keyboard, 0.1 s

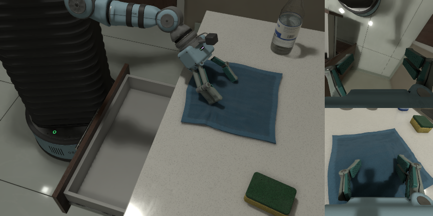R 151 711 615, 62 58 -53, -59 -11 -80, 90. L -45 773 1363, 0 100 0, -6 0 100, 120. Camera 1167, -2 79 61, 100 2 0

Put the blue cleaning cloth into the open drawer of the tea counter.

R> d2 r1 w4 k1 x6
